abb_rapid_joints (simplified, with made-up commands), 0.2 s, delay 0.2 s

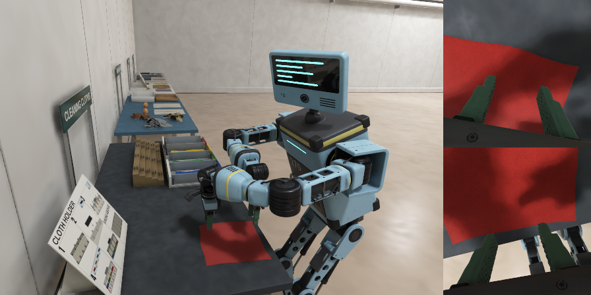R joints 108 -3 -96 94 -94 85 -80, 368 104 85, 0 0 -100, -4 -100 0, 52. L joints 107 21 -93 79 86 -85 56, 557 98 83, 0 0 -100, -5 -100 0, 52. Torso joints 446. Base. Camera 754 1004 743, -24 -91 -34, -97 24 4
T_ROB_R: MoveAbsJ [107.8,-3.5,-95.7,94.0,-94.3,85.0,-80.0], v10, fine, tool0;
T_ROB_R: g_MoveTo 52.2;
T_ROB_L: MoveAbsJ [107.0,20.9,-92.7,79.0,86.5,-84.7,55.7], v10, fine, tool0;
T_ROB_L: g_MoveTo 52.3;
Set_torso [446.0];
Set_base [0.0,0.0,0.0];

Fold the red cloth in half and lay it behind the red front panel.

T_ROB_R: MoveAbsJ [102.5,-6.8,-100.5,88.1,-99.2,80.5,-79.9], v200, fine, tool0;
T_ROB_L: MoveAbsJ [102.1,21.1,-94.9,76.6,83.1,-79.7,52.8], v200, fine, tool0;
Set_base [0.0,0.1,0.0];
